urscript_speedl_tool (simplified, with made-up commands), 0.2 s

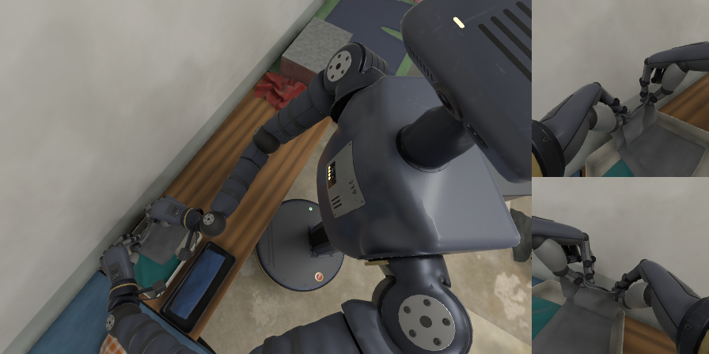R -305 753 159, -64 77 -1, -70 -58 43, 0, tips 14 38 125, 23 50 125, 7 51 126, -10 43 56, -22 42 51. L -344 754 96, -7 77 64, 51 57 -64, 0, tips 15 -38 125, 26 -47 125, 8 -50 126, -10 -43 56, -22 -42 51. Base. Camera 876, 6 92 38, 100 -7 0

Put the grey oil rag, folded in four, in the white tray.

right: speedl(in_tool([-0.003, -0.064, 0.008, 0.05, 0.01, 0.03]), a=5)
right: rq_move(255)
right: set_thumb([0.000, 0.000, 0.000])
right: set_index([0.000, 0.000, 0.000])
right: set_middle([0.000, 0.000, 0.000])
right: set_ring([0.000, 0.000, 0.000])
right: set_little([0.000, 0.000, 0.000])
left: speedl(in_tool([0.013, 0.063, 0.015, -0.05, -0.02, 0.00]), a=5)
left: rq_move(255)
left: set_thumb([0.000, 0.000, 0.000])
left: set_index([0.000, 0.000, 0.000])
left: set_middle([0.000, 0.000, 0.000])
left: set_ring([0.000, 0.000, 0.000])
left: set_little([0.000, 0.000, 0.000])
set_base([0.000, 0.000, 0.00])
